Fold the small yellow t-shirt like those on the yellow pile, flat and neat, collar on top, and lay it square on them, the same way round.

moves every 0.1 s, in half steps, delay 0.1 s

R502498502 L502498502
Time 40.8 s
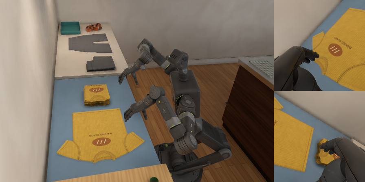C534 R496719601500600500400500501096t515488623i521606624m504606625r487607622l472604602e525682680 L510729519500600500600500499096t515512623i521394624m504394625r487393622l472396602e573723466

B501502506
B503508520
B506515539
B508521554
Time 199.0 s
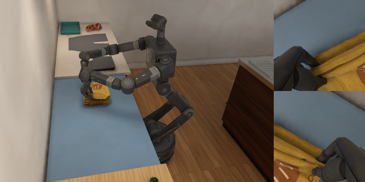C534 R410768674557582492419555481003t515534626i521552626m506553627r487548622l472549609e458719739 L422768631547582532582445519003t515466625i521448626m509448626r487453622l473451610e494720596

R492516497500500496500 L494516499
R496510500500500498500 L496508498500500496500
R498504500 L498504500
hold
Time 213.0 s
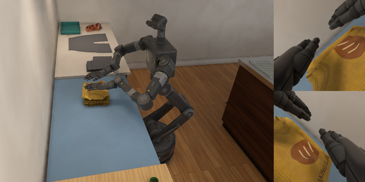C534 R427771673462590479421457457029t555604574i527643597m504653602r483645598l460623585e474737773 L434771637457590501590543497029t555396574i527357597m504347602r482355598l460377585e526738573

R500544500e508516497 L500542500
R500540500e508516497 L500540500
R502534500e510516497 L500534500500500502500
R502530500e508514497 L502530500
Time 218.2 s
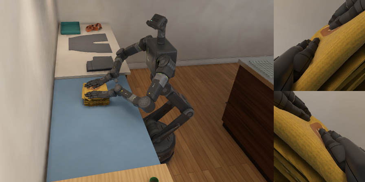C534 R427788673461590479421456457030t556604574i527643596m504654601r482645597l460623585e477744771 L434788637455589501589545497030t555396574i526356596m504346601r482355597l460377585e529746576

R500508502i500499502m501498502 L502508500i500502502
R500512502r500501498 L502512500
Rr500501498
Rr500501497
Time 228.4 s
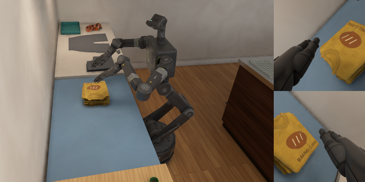C534 R444738691499600499410499457030t555604574i527644597m504653602r482645598l461622586e466717776 L459738630500600500600500502029t555396574i527357597m504347602r482355597l460377585e521711564

hold
hold
hold
Lt501500500
Lt513510506i499505507m500503503r500501501
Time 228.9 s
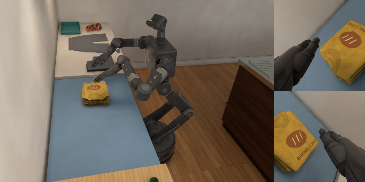C534 R444738691500600500410500457030t555604574i527644597m504653602r482645598l461622586e466717776 L459738630500600500600500502030t557397574i527357597m504347602r482355597l460377585e521711564

Lt523536523i497514515m500514512r501507507l501501502
Lt511565540i495529523m500528519r503513512l503503504
Lt474586544i496529519m500535516r504528519l507509510
Lt444581528m499529511l510516514
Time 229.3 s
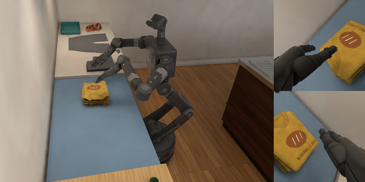C534 R444738691500600500410500457030t555604574i527644597m504653602r482645598l461622586e466717776 L459738630500600500600500502064t570458614i522383619m504375621r485370611l463381590e521711564

Lt450549511i499511505m499517504r502516508l508513511
Lt473527498m500509502r501512505
Lt487511497l502504503
Lr501506502
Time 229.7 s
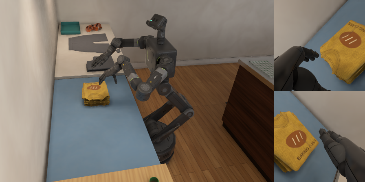C534 R444738691500600500410500457030t555604574i527644597m504653602r482645598l461622586e466717776 L459738630500600500600500502096t520511624i521394624m504393625r487391621l471396602e521711564

Ri500499501
Rt513490506i499494507m500497503r500499501
Rt523465523i497487513m500488511r501493507l500499502
Rt512435540i495472522m500474518r503485514l503495506
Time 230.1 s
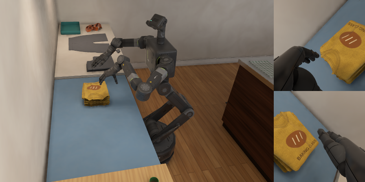C534 R444738691500600500410500457036t569593581i526638604m504649607r482643600l461622586e466717776 L459738630500600500600500502096t515512623i521394624m504394626r488393621l472396602e521711564

Rt474414544i496472519m500465517r504473519l507489512
Rt445419528i497481511m500467511r504471516l509488511
Rt450451511i499488506l508488510
Rt473473498r501489504
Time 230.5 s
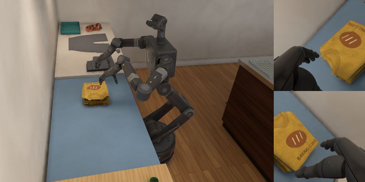C534 R444738691500600500410500457096t524496625i521607624m504608625r487610621l471608600e466717776 L459738630500600500600500502096t515512623i521394624m504394626r488393621l472396602e521711564

hold
Rt493494498l501499501
hold
hold
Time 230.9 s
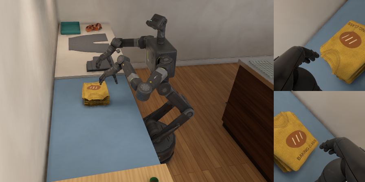C534 R444738691500600500410500457096t517488623i521606624m504607625r487607622l472603603e466717776 L459738630500600500600500502096t515512623i521394624m504394626r488393621l472396602e521711564

hold
hold
hold
hold
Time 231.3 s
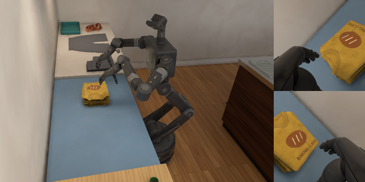C534 R444738691500600500410500457096t515487623i521606624m504607625r487607622l472604602e466717776 L459738630500600500600500502096t515512623i521394624m504394626r488393621l472396602e521711564

hold
hold
hold
hold
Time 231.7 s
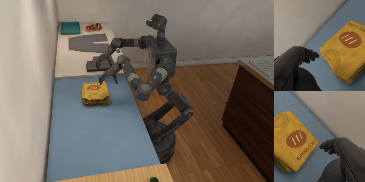C534 R444738691500600500410500457096t515487623i521606624m504607625r487607622l472604602e466717776 L459738630500600500600500502096t515512623i521394624m504394626r488393621l472396602e521711564

done
